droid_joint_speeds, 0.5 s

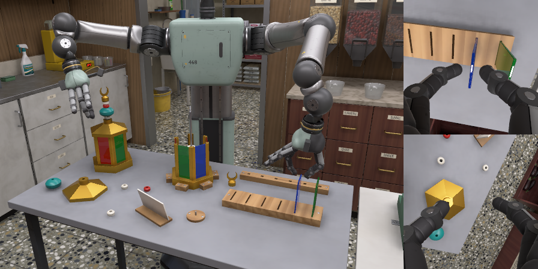R joints 129 76 -118 109 -71 20 111, 521 -359 1135, 26 35 -90, 91 22 35, 53, tips 0 -36 145, 23 103 129, 0 35 147, -23 103 129. L joints 107 31 -133 64 -68 36 16, 618 329 991, -14 -9 -99, 27 95 -13, 21, tips 0 20 145, 23 -101 131, 0 -18 147, -23 -103 129. Torso joints 803. Base. Camera 1613 140 1489, -93 -10 -36, -10 99 -2

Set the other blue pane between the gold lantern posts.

[0.00, 0.00, 0.00, 0.00, 0.00, 0.00, 0.00, 0.58, 0.000, 0.000, 0.000, 0.000, 0.000, 0.000, 0.000, 0.000, 0.000, 0.000, 0.000, 0.000, -0.12, 0.00, 0.11, -0.08, -0.04, -0.08, -0.06, 0.90, 0.000, -0.008, 0.000, 0.000, 0.000, 0.000, 0.000, 0.011, 0.001, 0.000, 0.000, 0.000, 0.001, 0.000, 0.000, 0.000]
